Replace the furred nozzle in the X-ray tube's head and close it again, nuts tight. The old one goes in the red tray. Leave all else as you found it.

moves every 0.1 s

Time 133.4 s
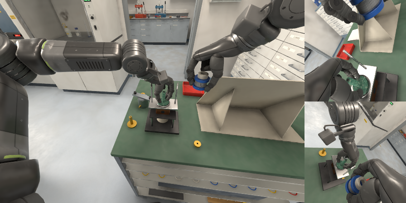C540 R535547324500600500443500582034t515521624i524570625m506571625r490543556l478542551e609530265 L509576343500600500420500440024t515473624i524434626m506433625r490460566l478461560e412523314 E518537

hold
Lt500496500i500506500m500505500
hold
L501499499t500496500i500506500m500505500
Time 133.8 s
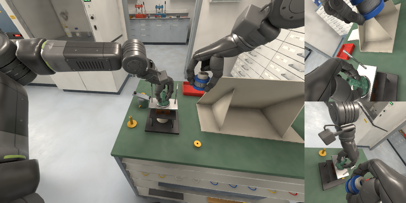C540 R535547324500600500443500582034t516521624i524570626m506571625r490543556l478542551e609530265 L509576343500600500420500440018t515470624i524438626m506437625r490460566l478461560e412523314 E518537

Lt500496500i500506500m500505500
Lt500496500i500506500m500505500
Lt500496500i500506500m500505500
Lt500501500i500502499m500505500
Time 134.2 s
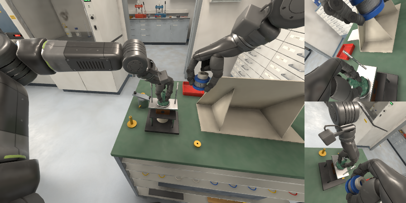C540 R535547324500600500443500582034t516521624i524570626m506571625r490543556l478542551e609530265 L510576343500600500420500440008t515466625i524444626m506443626r490460566l478461560e413523314 E518537

Lt500501500m500505500
Lt500495499i499504499m500501499
Lt501489497i499506499m500502498r500500498l501500498
Lt501488497i499507499r500500497
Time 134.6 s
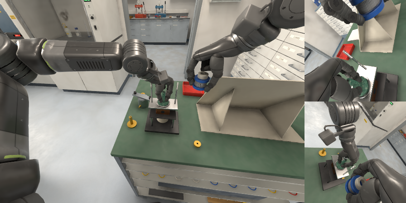C540 R535547324500600500443500582034t516521624i524570626m506571625r490543556l478542551e609530265 L510576343500600500420500440006t515466624i524445626m506444625r490460565l479461559e413523314 E518537

Li499507498m500504498l501500497
L500496499r500500497
L500491499r500500497l501500497
L500482499500499500500m499505498r500500497
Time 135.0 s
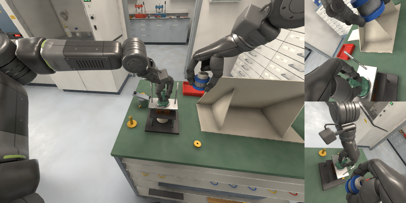C540 R535547324500600500443500582034t516521624i524570626m506571625r490543556l478542551e609530265 L510576343500600500420500440005t515465624i525446626m507444625r490460562l479461556e413522314 E518537

L500473499
L500468502t502490497r500500497l500500498
L501467507t502488496i498507497m500505497l500500498e504488496
L501473517500499500500t502487496i497507497m500506497r499499497l500500498
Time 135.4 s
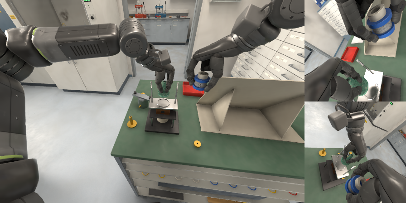C540 R535547324500600500443500582034t516521624i524570626m506571625r490543556l478542551e609530265 L510564345500600500421500439004t515465624i525446626m506444625r491460558l479461553e413519313 E518537

Rt500511498m500495498 L502482527500498500500l500499498
L503494537500497500500
L505504543500496500500i498508497r500499499l500499499
L507514544500495500500e522509513
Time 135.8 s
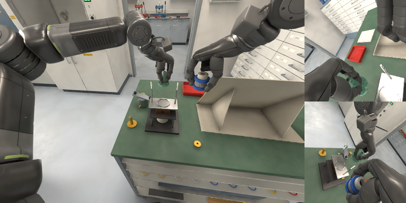C540 R535547324500600500443500582034t515521624i524570626m506571625r490543556l478542551e609530265 L511562360500600499423499436005t515465624i524446626m506444625r490459557l479459551e419520315 E518537

L508522543501495500500e522512513
L508527540501495500500r500498499l500499499e522514513
L508530538501495500500e522517513
L507531538501494500500e524518513
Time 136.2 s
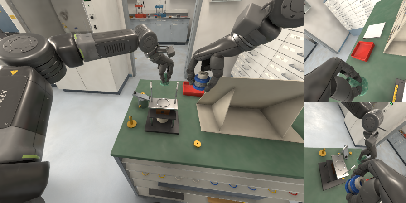C540 R535546324500600500443500582034t515521624i524570626m506571625r490543556l478542551e609530265 L515573375500600499428499431004t515464624i524446626m506444625r490457556l478458551e427524320 E518537

L507533537501494500500e524520512
L505533537501494500500e525520511
L504533538501495500500
L500533537501495500500
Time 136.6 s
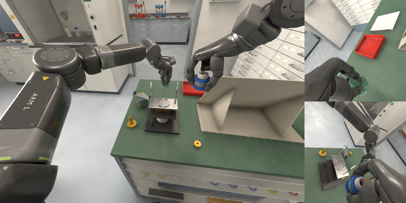C540 R535547324500600500443500582034t515521624i524570626m506571625r490543556l478542551e609530265 L516585389499600500433499426004t515464624i524446626m506444625r490457556l478458551e437532324 E518537

L496533536501496500500
L494533532501496499500
L493535524
L495534514501498500500
